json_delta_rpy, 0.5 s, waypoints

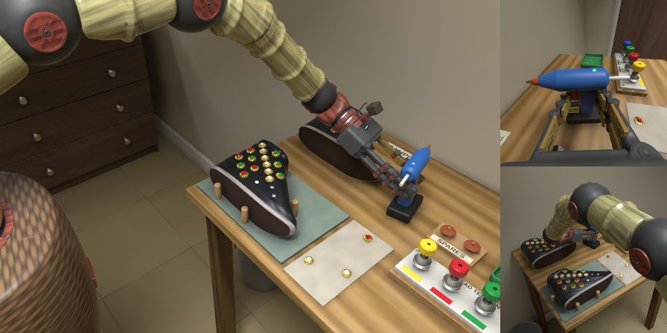R 870 -131 85, 34 -82 -46, -92 -38 0, 46. Camera 226 -577 694, 38 68 -63, 88 -48 0

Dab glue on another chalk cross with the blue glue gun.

{"arm": {"position": {"x": -0.9, "y": 0.8, "z": -4.2}, "rotation": {"roll": 0.3, "pitch": -0.3, "yaw": 0.1}, "grip": 0.50}}
